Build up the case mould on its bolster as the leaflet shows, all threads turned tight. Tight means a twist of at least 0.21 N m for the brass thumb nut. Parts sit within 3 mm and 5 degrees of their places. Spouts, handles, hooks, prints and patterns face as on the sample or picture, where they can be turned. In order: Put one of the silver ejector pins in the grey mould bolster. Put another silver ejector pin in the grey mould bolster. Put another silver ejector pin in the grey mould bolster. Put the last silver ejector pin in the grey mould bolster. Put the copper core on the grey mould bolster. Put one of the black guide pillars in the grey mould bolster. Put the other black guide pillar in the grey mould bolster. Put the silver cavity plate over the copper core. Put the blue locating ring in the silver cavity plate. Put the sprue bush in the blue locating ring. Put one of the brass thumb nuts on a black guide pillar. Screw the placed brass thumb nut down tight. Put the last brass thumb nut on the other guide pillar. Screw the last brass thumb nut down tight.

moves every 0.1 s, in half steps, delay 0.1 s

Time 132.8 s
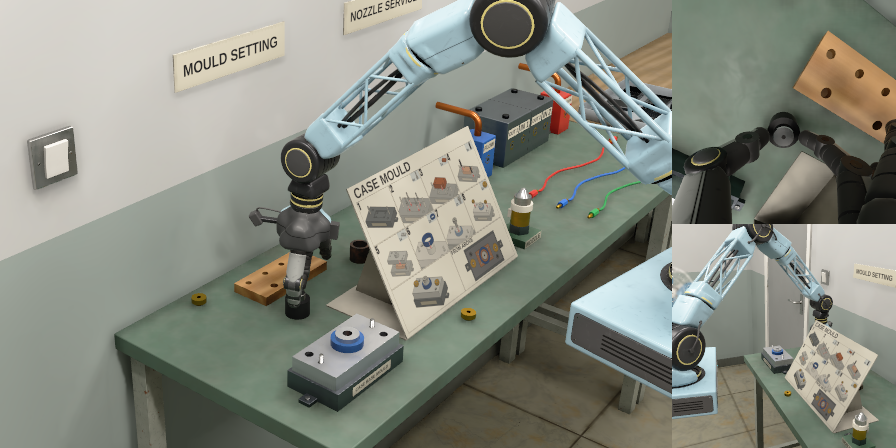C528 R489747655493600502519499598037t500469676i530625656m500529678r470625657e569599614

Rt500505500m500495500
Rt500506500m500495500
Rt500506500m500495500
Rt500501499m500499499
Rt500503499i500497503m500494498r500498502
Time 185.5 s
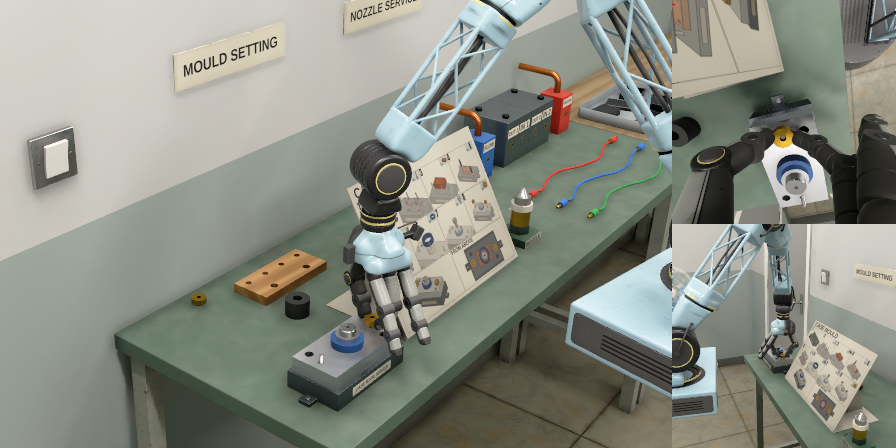C528 R523738619500600499539499408021t500476674i530603674m500520676r470602673e597583641

R500496500500566500500i500506496r500495502
R502498499500526500500t500527488m500461479r500495502
Rm500462480r500496502
Rt500526489m500463481
Rt500522491m500468485
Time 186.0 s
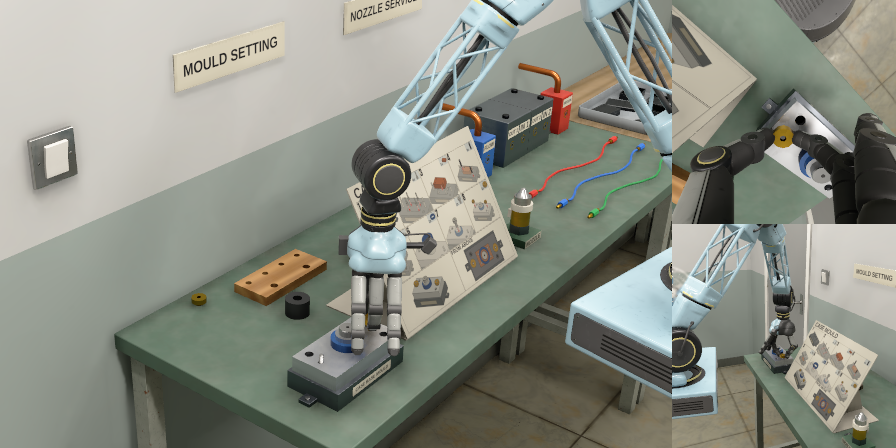C528 R523738619499600499501499400021t500476675i530603673m500520676r470595676e597581637

R500496500503498500500t500510497i500502499m500486495r500501500
R502496499504494499500t500499500i500501500m500499500r500501499
R502494499503486497500m500501500
R500492500502474499500
R501494502500446500500t500501499i500499501
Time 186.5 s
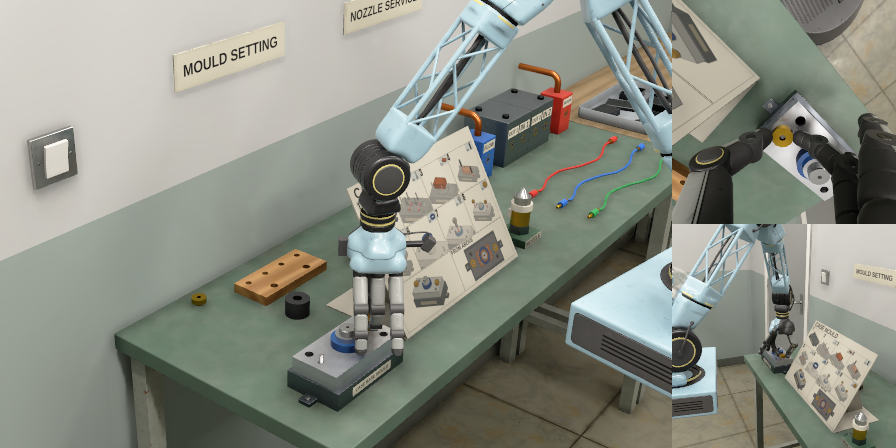C528 R523737619500600501512501401026t500473675i530603673m500523677r470595676e597581637

R503496500500418500500t500498500i500501499m500502500r500504498
R501500502500404500500i500502499m500503500
R500502500500402500500t500498500i500502499
R500504500500402500500i500510494m500502500r500511494
R501504502500400500500i500509493m500502500r500515492
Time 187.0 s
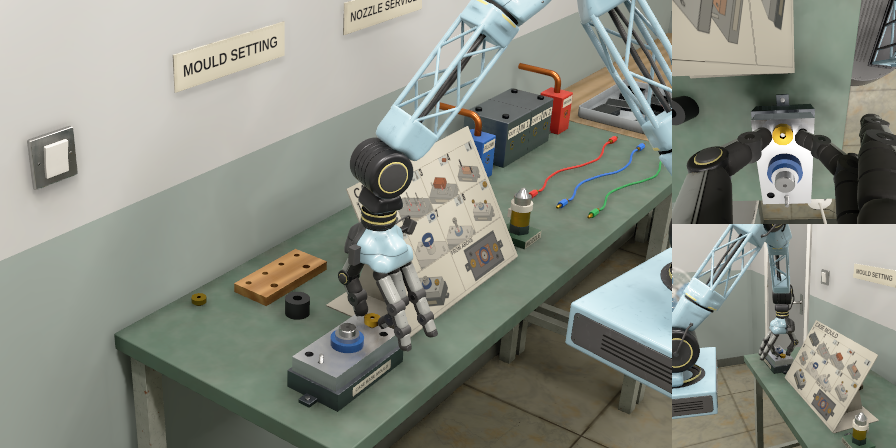C528 R523737619500600501583501445031t500471675i530607671m500525677r470601673e599585650

R501502502500402500500t500499501i500507495m500502501r500515491
R501502502500404500500i500505496r500513491
R498504501499410498500i500513490r500510492
R498502501499442498500m500501500r500508494
R500500500500478500500r500505496
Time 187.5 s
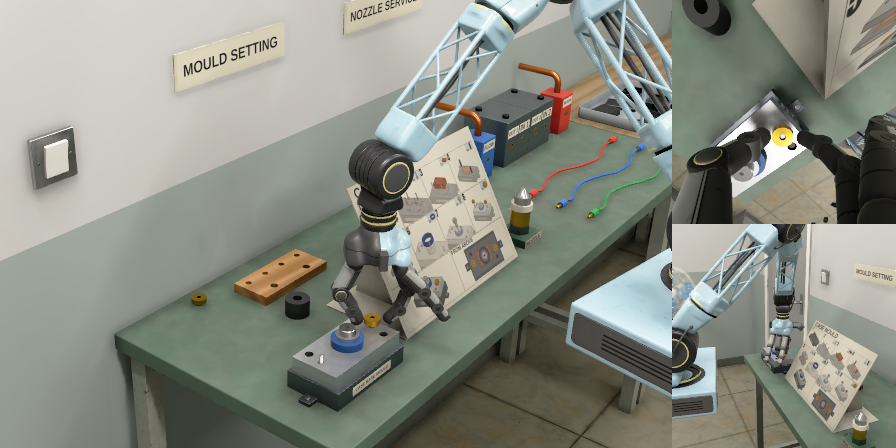C528 R522738620500600500598500522034t500470676i530618663m500527678r470622660e599593663

hold
Ri500504496r500501499
hold
Ri500504496
Rt500503500i500504496m500497500
Rt500505500i500504496m500495500
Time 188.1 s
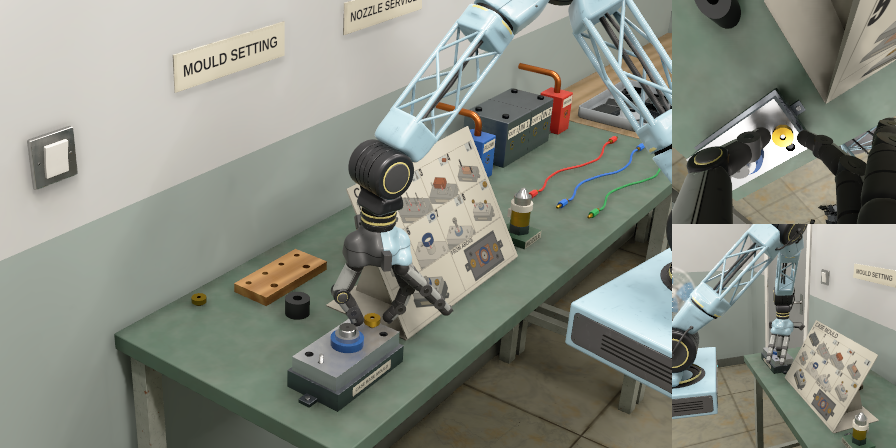C528 R523738620500600500597500523035t500470676i530621661m500528678r470624657e599592663

R501500502500502500500t500505500
Rt500503499m500496499
R501500502500504500500t500514495i500502498m500480493r500496503
R501500502500508500500t500524490i500498502m500466484r500493506
R500500500500518500500t500528488i500495504m500463481r500492506
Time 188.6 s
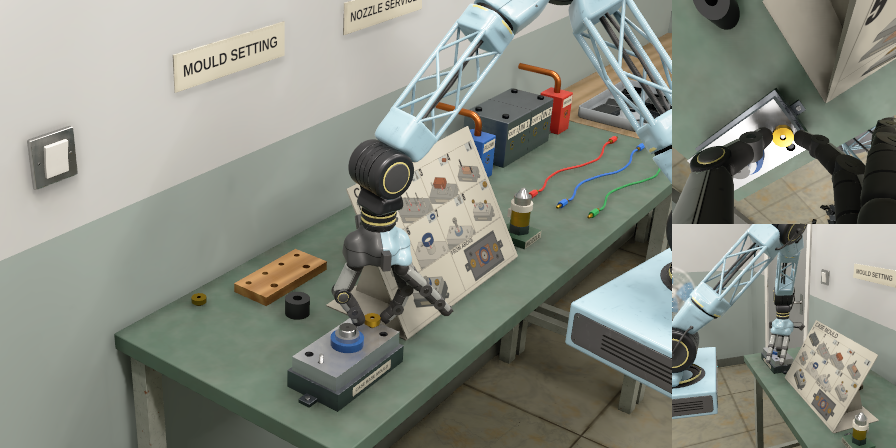C528 R523738620500600500598500521024t500474676i530619662m500521677r470622659e599592662

R502500499500534500500t500528488i500493505m500463481r500492506
R502498499500556500500t500527489i500493505m500465483r500492506
R502498499500578500500t500525490i500493505m500466484r500492505
R502498499500592500500t500523491i500493505m500470486r500492505
R502498499500598500500t500522492m500471487r500492505e497470439
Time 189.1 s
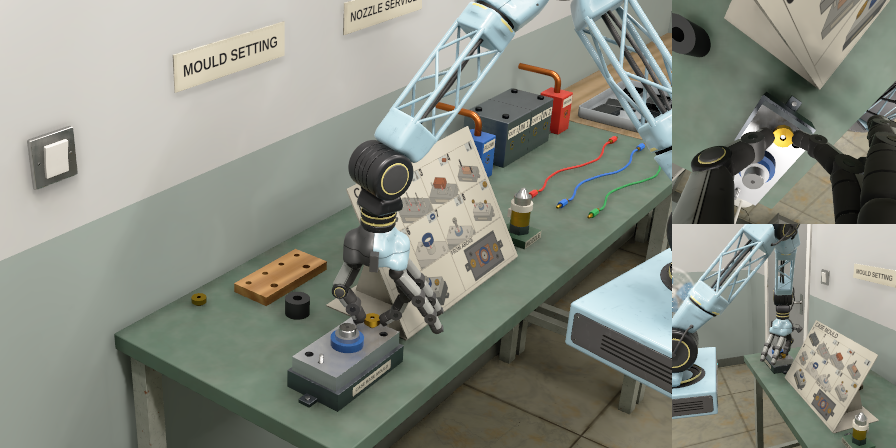C528 R523738620500600500596500471021t500475675i530609669m500520677r470610668e598587653

R502498499500598500500t500520492i500499501m500473488r500492505
R502498499501596502500t500520493i500501499m500474489r500492505
R500498500501596502500t500519493m500475489r500492504
R500498500500598500500
R500498500500592500500t500518493m500476490
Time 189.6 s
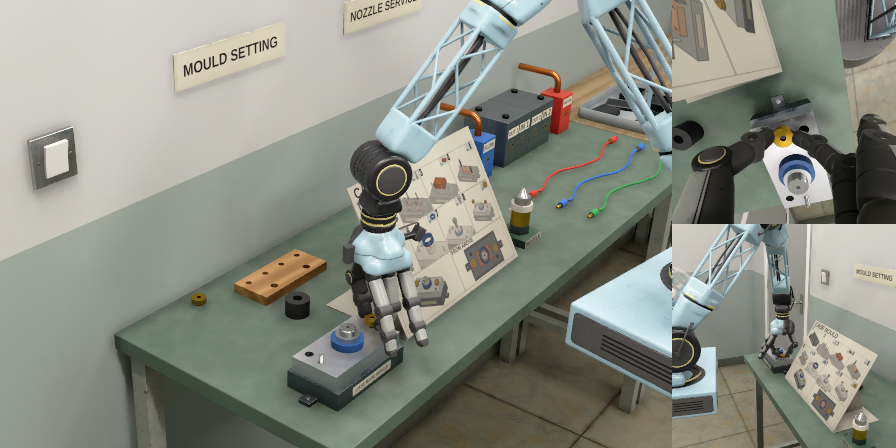C528 R523738619500600501535501406022t500475675i530604673m500520677r470598675e597582639

R500498500500556500500r500498501
Rt500517494m500477491
hold
Rr500499500
Rt500512496i500504498m500484494
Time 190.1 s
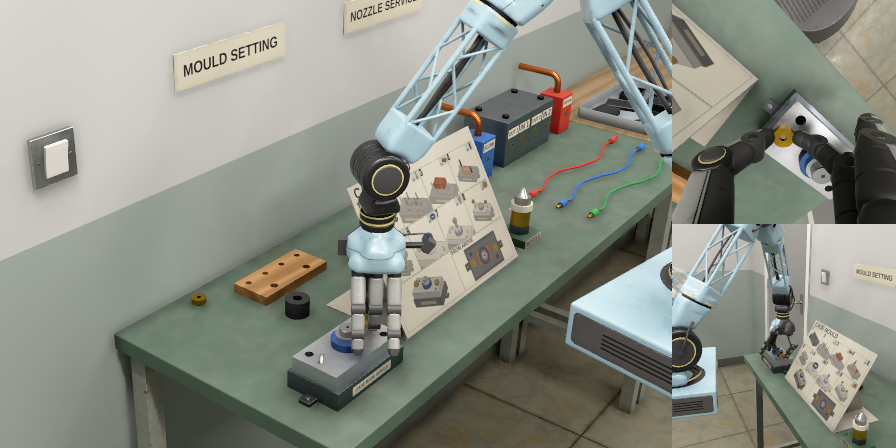C528 R522738619500600500501500400022t500475675i530603674m500521677r470595676e597581636

R502498499500498500500t500503499i500501499m500495499
R502498499500492500500t500499500i500499500m500501500r500501500
R502494499501482502500i500499501
R501492502501466502500i500496502
R501494502500438500500t500500499m500501500
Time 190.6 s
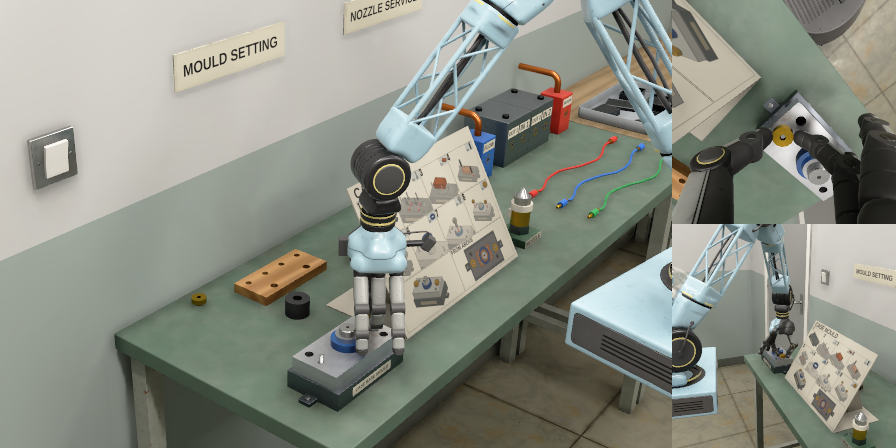C528 R523737619500600501516501401027t500473676i530603674m500523678r470595676e598581637

R500498500499414498500t500497500i500503498m500504500r500504498
R500502500500406500500t500497500
R501502502500404500500i500508496r500506497
R501502502500402500500i500512492r500515491
R501504502500402500500i500514490m500501500r500516490
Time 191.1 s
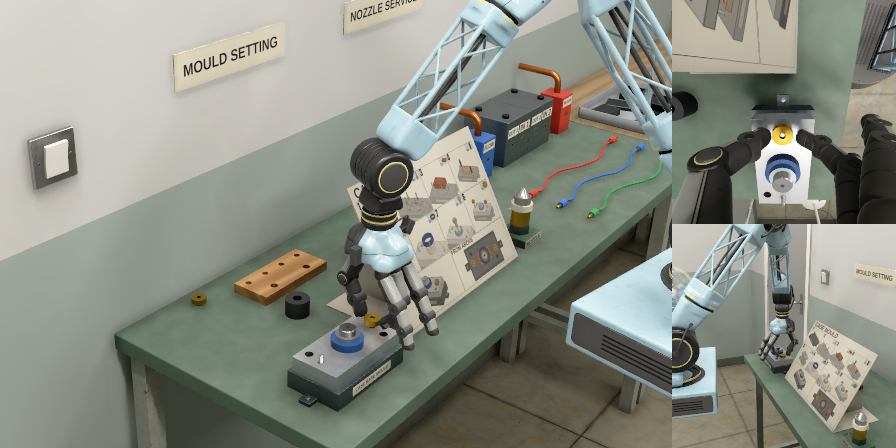C528 R523737620500600500586501448033t500470676i530609670m500527678r470603672e599585650

R500504500500404500500r500516489
R500502500500404500500i500510492m500501500r500513490
R500502503500418500500r500510493
R501502502500456500500i500505496r500506495
hold
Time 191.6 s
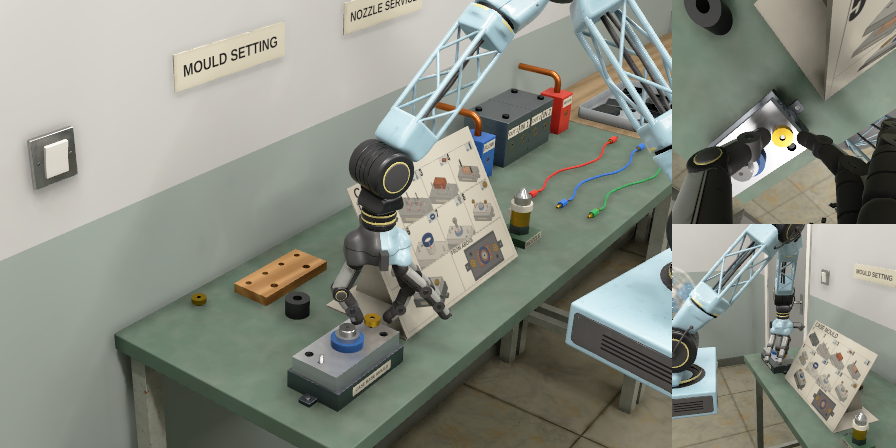C528 R523738620499600500598501521034t500470676i530623658m500528678r470623658e599592662

Rr500502499
Ri500502498
Rt500502500i500502498m500498500
Rt500504500m500496500
Rt500504500
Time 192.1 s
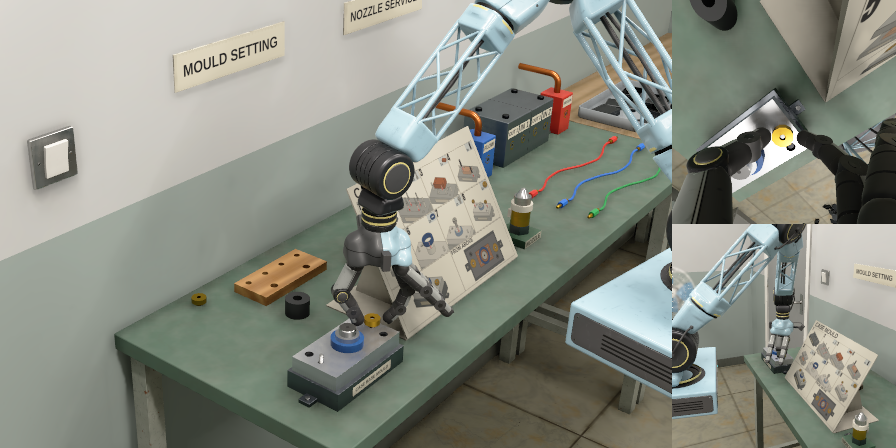C528 R523738620499600500598501520031t500471676i530622659m500526678r470625657e599592662

R498500501500502500500t500499500m500496500
R501500502500504500500t500507498i500501499m500490497r500498502
R501500502500508500500t500520492i500499501m500471487r500495504
R500498500500516500500t500534484i500495504m500454473r500493506
R500498500500532500500t500537481i500493506m500451469r500493506
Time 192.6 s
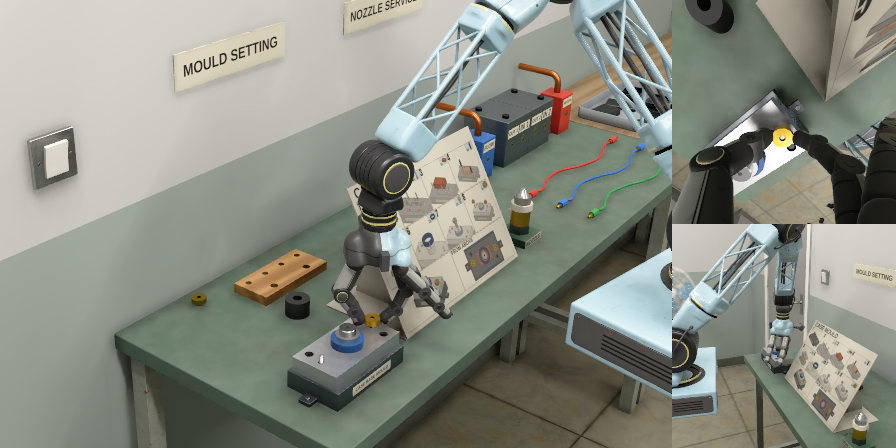C528 R523738620499600500599501513022t500475675i530620661m500520676r470620661e599591661

R502498499500554500500t500536482i500491506m500452470r500492506
R500498497500576500500t500533485i500492506m500454473r500492506
R500498497500590500500t500531486i500492505m500457475r500492506
R500498497500596500500t500530487i500492505m500458477r500492505
R502498499500598500500t500528488m500459478r500494504
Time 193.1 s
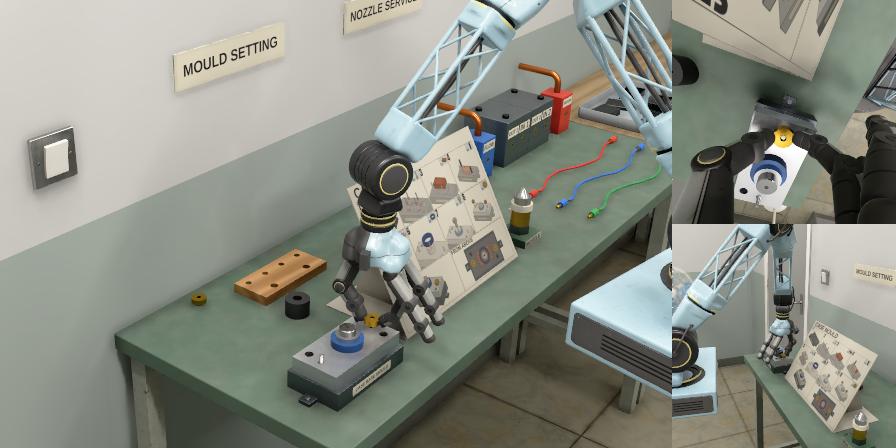C528 R523738620500600500583500445021t500476674i530607671m500520676r470609670e598586650

R500498497500600500500t500527488i500494503m500461479r500497502
R500498497500600500500t500526489i500495503m500462480r500497502
R499498498500598500500i500495503m500463481r500498501
R500498500501586502500t500525490i500496502m500464482r500499500
R500498500501550502500i500498501
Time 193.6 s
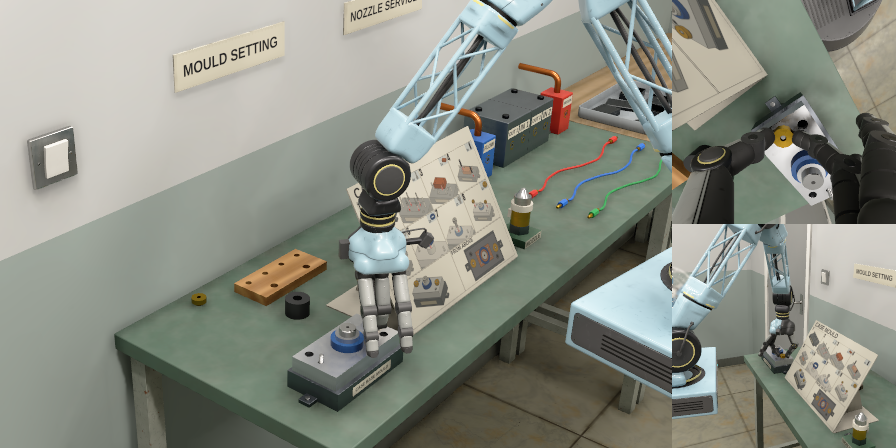C528 R523738619500600501508501400021t500476675i530599675m500520676r470604673e597581637

Rt500524490i500499500m500465483r500498501
Rt500524490i500499500m500466483r500495502
Rt500523491i500498500m500467484
Rt500515495m500478491r500499501
R500498500500498500500t500504499i500501500m500494499r500503499
R502496499500492500500t500499500m500500501r500504498
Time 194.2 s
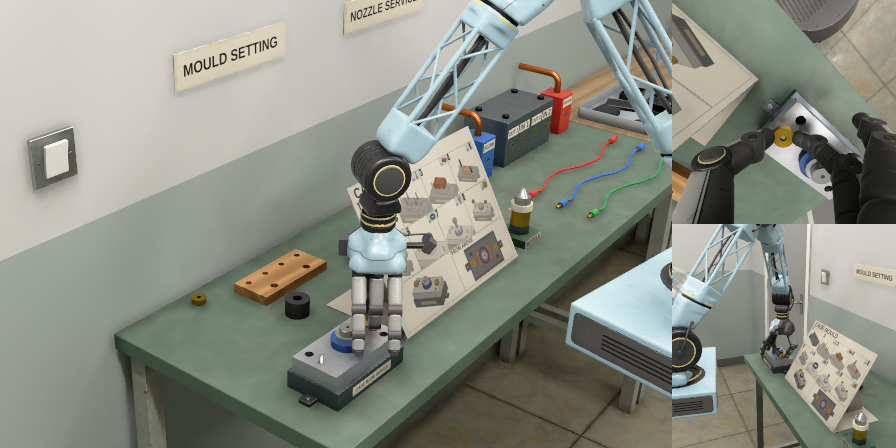C528 R523738619500600501502501400022t500475675i530596675m500521677r470601674e597581636

R502494499500480500500m500501500r500502499
R500494500500464500500t500500499
R500496500500436500500t500500499m500500499
R501498502500412500500t500498499m500502499
R501502502499404498500
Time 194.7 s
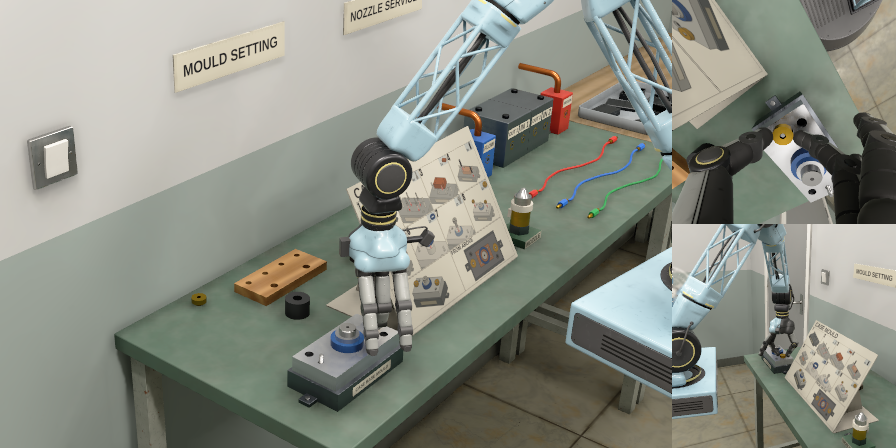C528 R523737619499600501539501408026t500473675i530598675m500523677r470604673e598582642

R501502502500404500500t500498500i500503498m500503500r500502498
R500502503500404500500t500499501i500515491m500503501r500511492e501518544
R501502502500402500500t500499501i500519488m500503501r500514490
R498504501500402500500t500499501i500516489r500515489
R500504503500404500500i500513490r500511492
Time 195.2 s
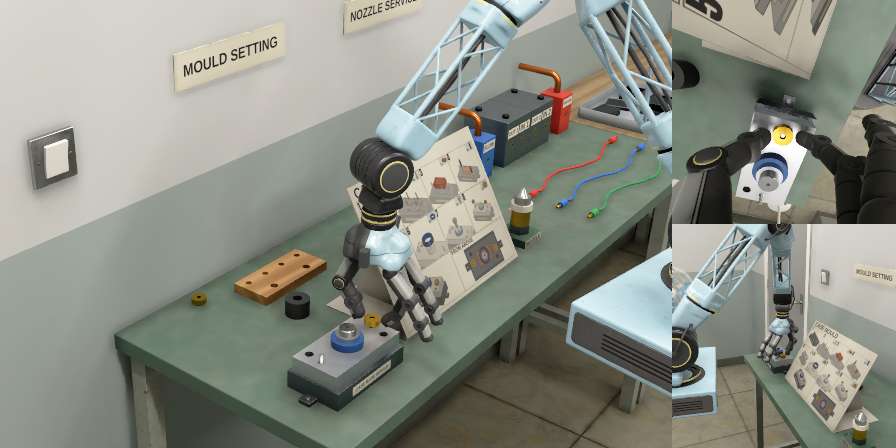C528 R523737620499600500597501476032t500471675i530613666m500526678r470614665e599588656

R500502500500422500500r500507494
R500500500500460500500i500506495m500501500r500504497
R500500500
hold
Ri500501499
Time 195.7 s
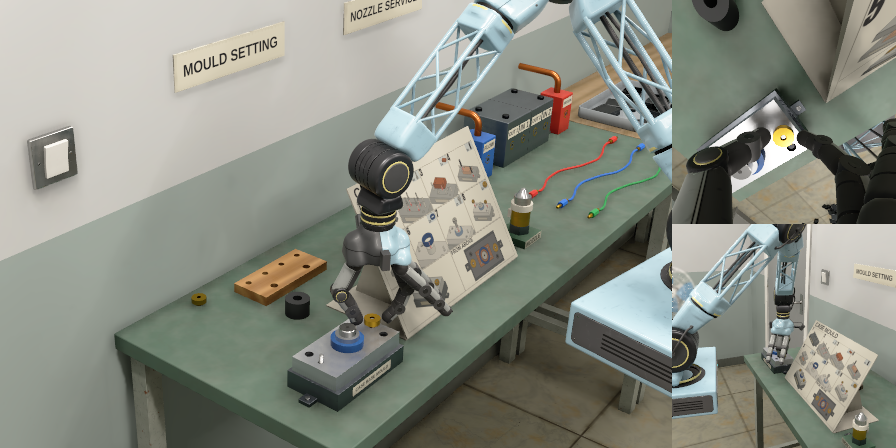C528 R523738620499600500598501521034t500470676i530624658m500528678r470625657e599592662

Rt500503500m500498500
R502502499t500505500m500496500
hold
R502500499500502500500t500499500m500496500
R502500499500504500500t500508497i500498502m500489496r500499501
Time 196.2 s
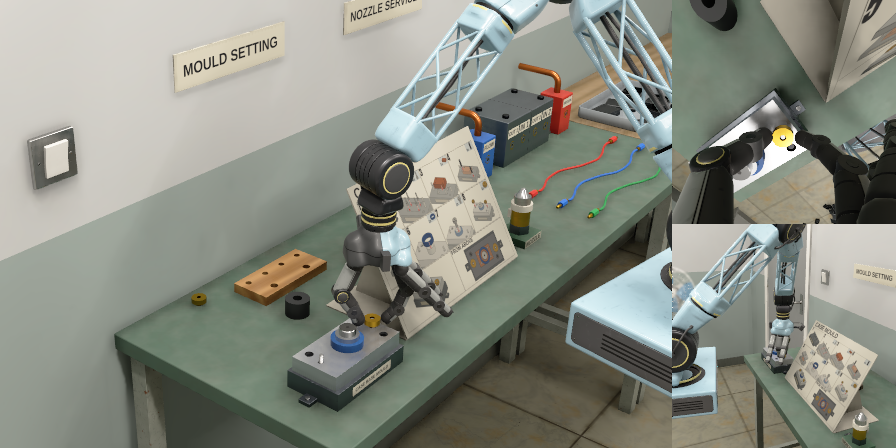C528 R523738620499600500598501520028t500472676i530625657m500524678r470624657e599591662

R503500500500508500500t500521492i500493506m500471487r500496504
R500500500500518500500t500527489i500493506m500465482r500491507
R502498499500534500500t500529487i500492506m500463480r500491507
R502498499500556500500t500530486i500492506m500459477r500492506
R502498499500578500500t500532485i500492506m500457475r500492506
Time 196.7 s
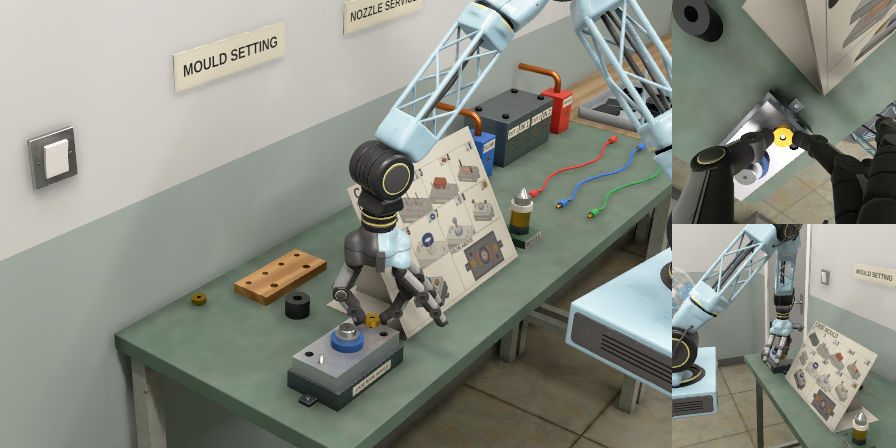C528 R523738620499600500600501493021t500475675i530615665m500520676r470615665e599589657

R502498499500592500500t500533485i500492505m500456475r500492505
R502498499500598500500t500532485i500492505m500458476r500492505
R502498499500600500500t500531486i500492505m500459478r500492505
R502498499500600500500t500530487i500492505m500460479r500492505
R502498499500600500500t500529487i500492504m500461479
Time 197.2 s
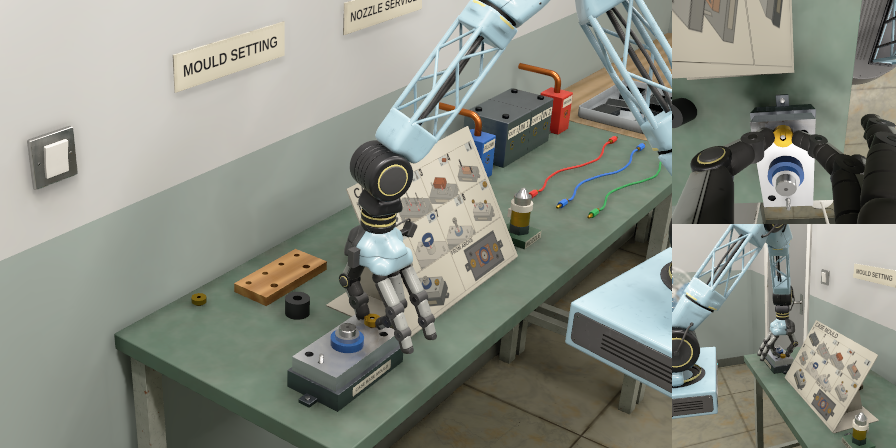C528 R523738619500600500556501417021t500476675i530603673m500520676r470603673e597583644

R502498499500600500500t500528488i500495502m500462480r500497501
R502498499500584500500t500527488i500497501m500464481
R502498499500546500500t500526489i500496501m500464482r500499500
Rm500465482r500497501
Ri500498501r500496502
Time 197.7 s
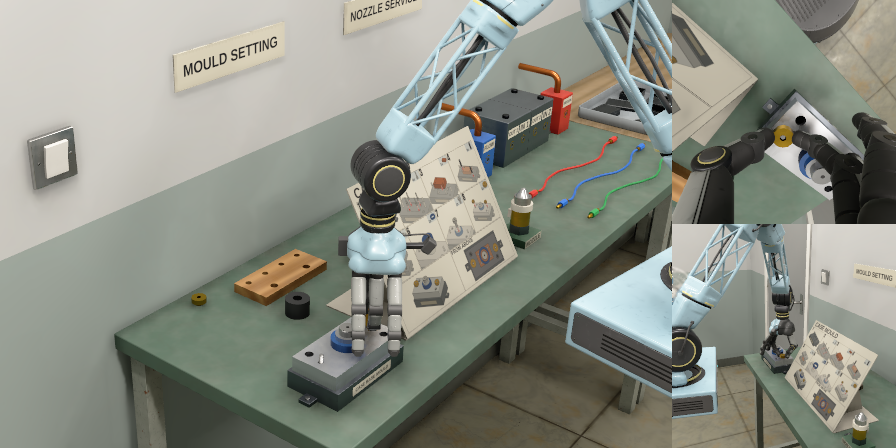C528 R523738619500600501501501400021t500476675i530595676m500520676r470598675e597581636

hold
R502498499500498500500t500516494m500478491r500499500
R502498499500496500500t500503499m500496499r500502499
R502496499500490500500t500499500m500501500
R503494500500480500500
R503492500500462500500t500500499
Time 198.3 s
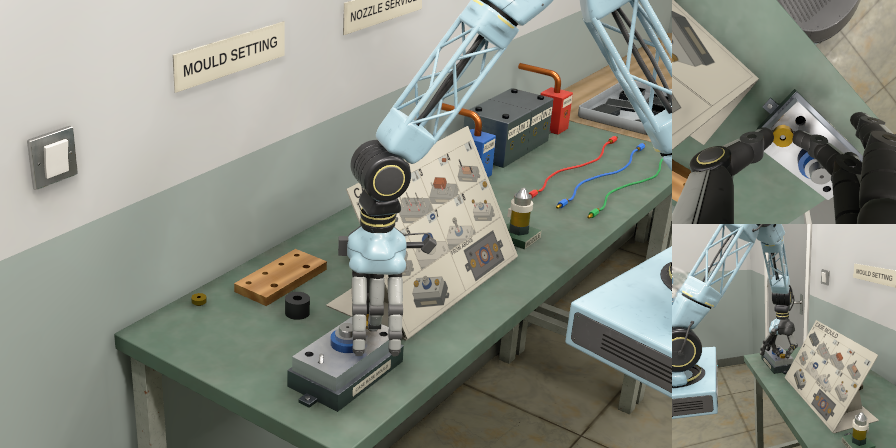C528 R523738619500600501506501400025t500473675i530595676m500522677r470597675e597581637

R503494500500432500500m500500499
R500500500500410500500t500498500i500502499m500502500r500502499
R498502501500404500500t500498500
R500502503500404500500t500498500
R501502502500402500500i500507496m500502500r500507496
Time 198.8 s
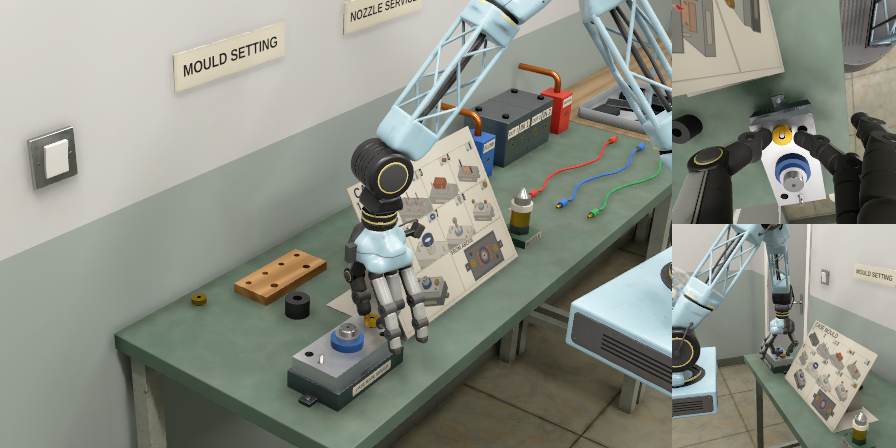C528 R523737619499600500571501429029t500472675i530596676m500524677r470599674e599584648

R501504502500402500500t500499501i500516491m500503501r500515491
R500504500500404500500i500519489m500503501r500516490
R500502503500404500500i500516490r500513491
R500502503500426500500i500511492r500510492
R500502500500464500500i500508494m500501500r500508494
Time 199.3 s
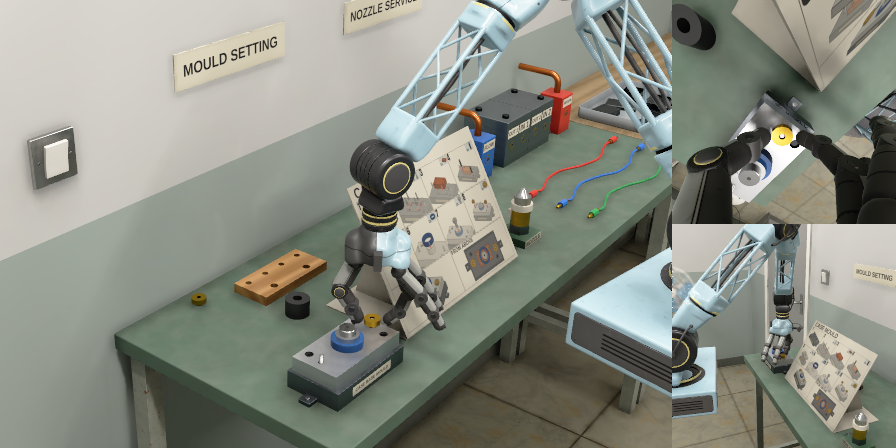C528 R523738620499600500599501512033t500470676i530616664m500527678r470616664e599592662

Ri500506495r500506495
R500500500
Rt500499500i500501499r500502499
Ri500504496
Rt500502500i500504497m500499500
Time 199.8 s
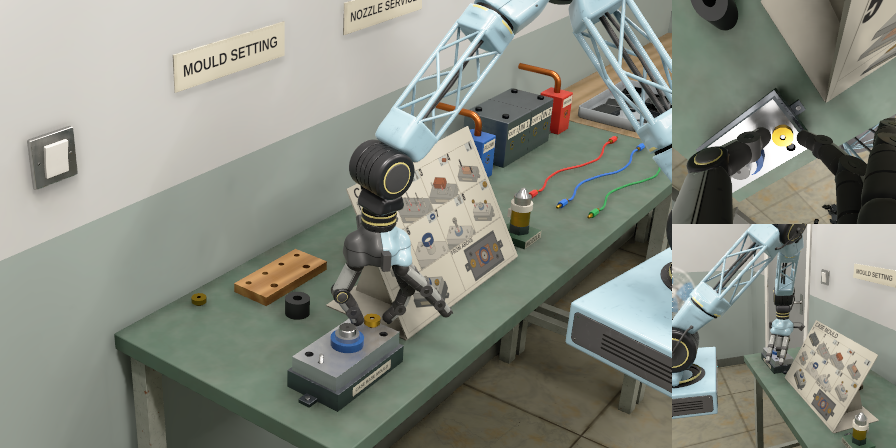C528 R523738620499600500598501521034t500470676i530621660m500527678r470625657e599592663

Rt500505500m500496500
hold
R501500502500502500500t500501500m500496500r500501499
Rt500504499i500499500m500495499r500501499
R503500500500506500500t500517494i500495504m500477491r500498502
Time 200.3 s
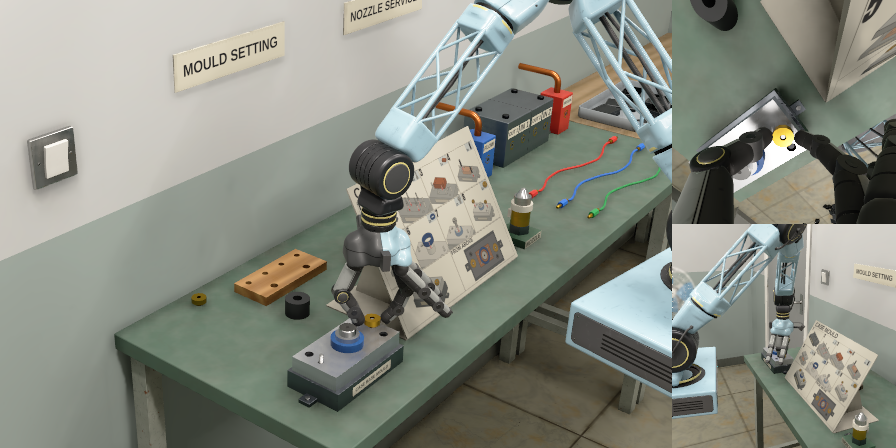C528 R523738620499600500598501520028t500472676i530624657m500523678r470623658e599592663

R500500500500512500500t500528488i500493506m500463481r500494505
R500500500500528500500t500531485i500492506m500459477r500491507
R502498499500548500500t500532485i500492506m500458477r500491507
R503498497500570500500t500529487i500492506m500461479r500494504
R503498497500586500500t500528488i500492505m500462480r500497502
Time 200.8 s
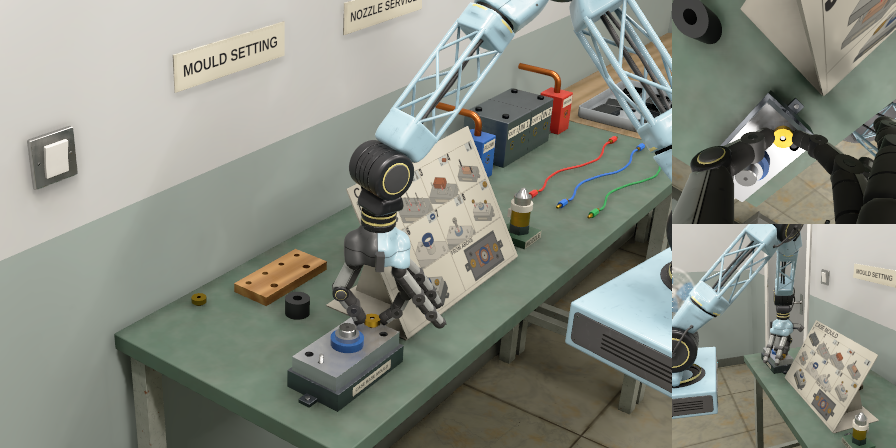C528 R523738620499600500600501491021t500475675i530614665m500520676r470610669e599589657

R500498497500594500500i500492505m500463481
R500498497500598500500t500527489i500492505m500464482
R500498497500600500500t500526489i500492505
R500498497500600500500i500492504m500465483r500502498
R500498497500600500500t500525490i500493504m500466483
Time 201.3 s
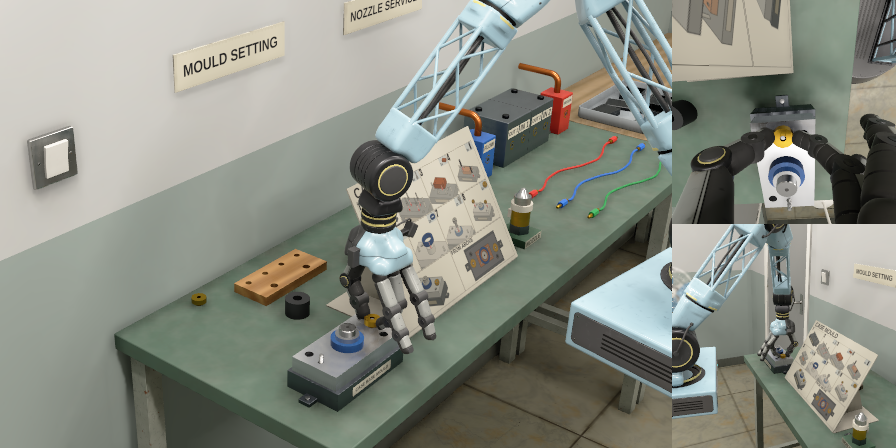C528 R523738620500600500555500416021t500476675i530602673m500520676r470606672e597583643

R502498499500596500500t500524490i500494503m500467484
R502498499500562500500t500524491
Rm500468485
R500498500500502500500t500523491
Rm500469486
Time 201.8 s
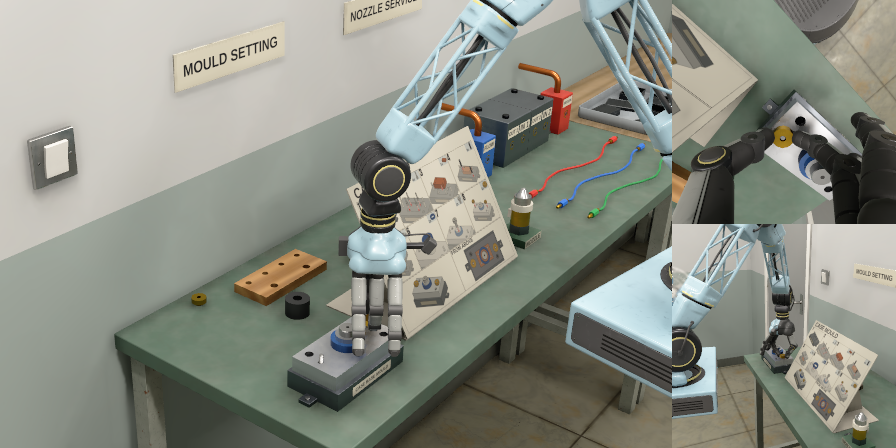C528 R523738619500600500501500400021t500476675i530595676m500520677r470602674e597581637

Rt500516494i500499500m500477491r500505497
R502498499500498500500t500506498m500491497r500502499
R502498499500494500500t500499500i500501500m500499500r500501500e502498493
R502496499500484500500i500501500m500501500
R500492500500472500500
R501494502500444500500t500501499m500501499r500498501
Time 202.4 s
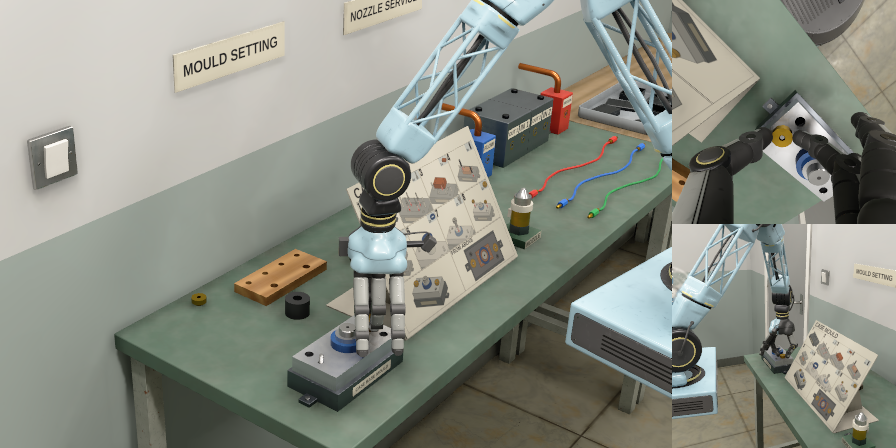C528 R523737619500600500513500401026t500473676i530595676m500522677r470602674e597581637

R500498500500418500500t500498500i500505497m500503500r500503499
R501500502500406500500t500497500m500504500r500504498
R501502502500404500500m500503500
R501502502500402500500t500499500i500509495m500502500r500507495
R501504502500402500500i500514492m500502501r500510493
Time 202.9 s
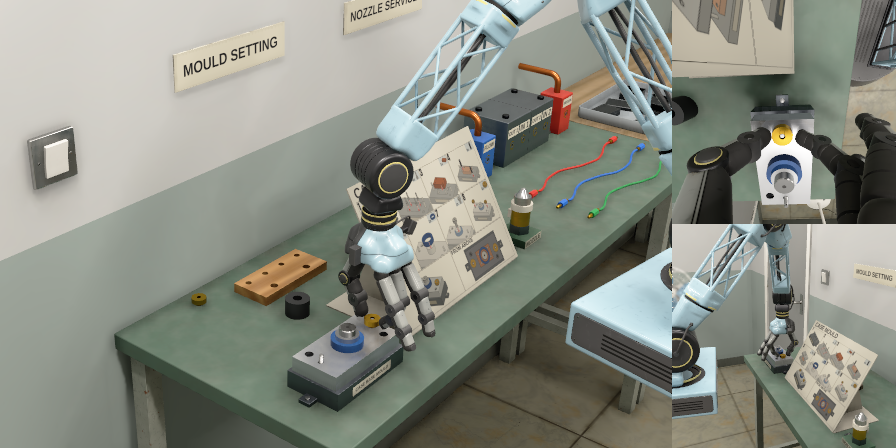C528 R523737619500600500584500445032t500470676i530601673m500526677r470607671e599585649

R498502501500404500500i500515491r500510493
R498502501500404500500i500513491r500511492
R498502501500412500500t500499500i500510492r500508494
R501502502500448500500i500508494
Ri500505496r500505495
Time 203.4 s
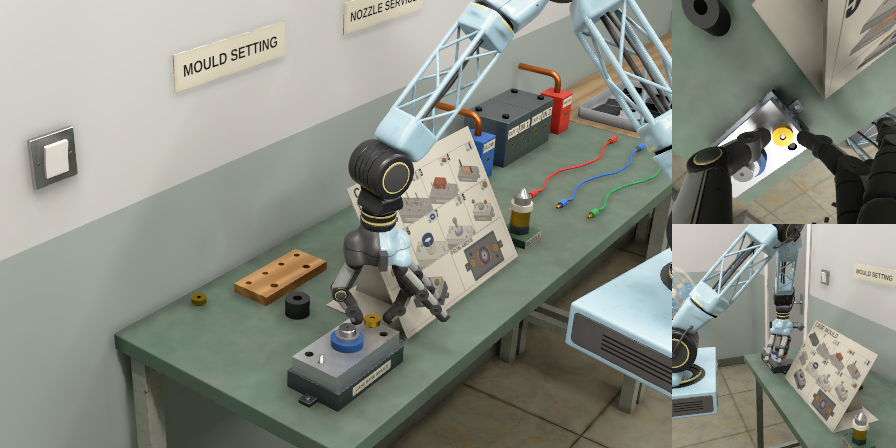C528 R523738620500600500598500520034t500470676i530621660m500527678r470620661e599592662

Ri500503497r500504496
hold
Rt500502500m500498500r500502498
R500500500t500504500i500501499m500495500
R500502500t500504500
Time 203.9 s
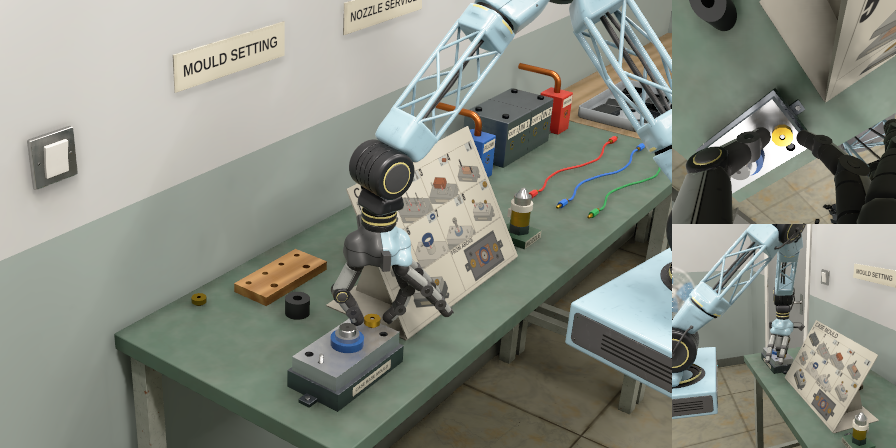C528 R523738620499600500598501520031t500471676i530624657m500526678r470624657e599592662

R500502500500502500500t500501500
Rt500509497i500498502m500486495r500497503
R500500500500506500500t500523491i500495504m500466484r500495504
R500500500500514500500t500535483i500493506m500452470r500493506
R500498500500530500500t500532485i500492506m500455473r500492506
